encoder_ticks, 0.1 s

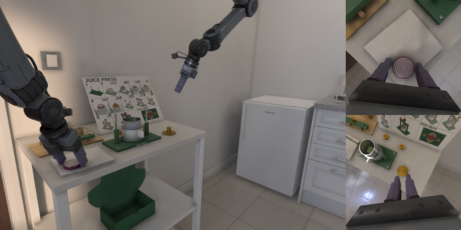R joints 7 75 -85 131 12 -41 -134, 196 -233 219, 35 24 -91, 57 -82 0, 17. L joints -20 50 -45 89 -12 -13 -165, 184 277 28, 24 -35 -91, -82 -57 0, 67. Torso joints 749. Base. Camera -475 495 334, 68 -70 -24, -72 -70 1
2124,2900,1081,3542,2182,1576,529,17,1825,2616,1536,3061,1912,1905,172,67,749,0,0,2048

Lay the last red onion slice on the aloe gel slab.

2124,2900,1081,3542,2182,1576,529,17,1824,2618,1536,3064,1912,1904,173,64,749,0,0,2048
